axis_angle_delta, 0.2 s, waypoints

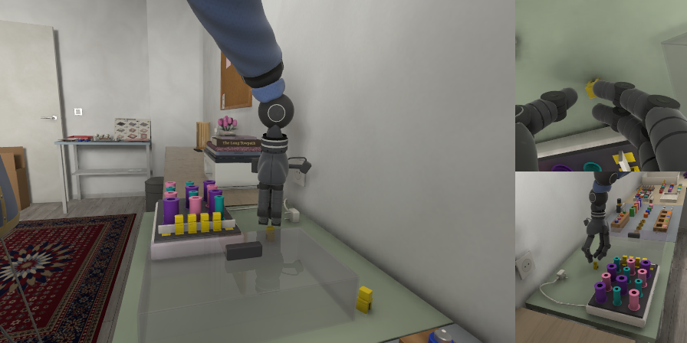R 797 -159 61, 6 14 -99, -44 -89 -15, 18, tips 0 -41 177, 15 -1 171, -15 0 171. Base. Camera 556 -750 301, 32 93 -18, 95 -32 4

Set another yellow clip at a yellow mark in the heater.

position: -0.1 0.0 -0.1; rotation: 0.08 -0.16 0.98 3.6; gripper: 1.8; thumb: 0.0 0.0 0.0; index: 0.0 0.0 0.0; middle: 0.0 0.0 0.1
base: 0.0 0.0 0.0
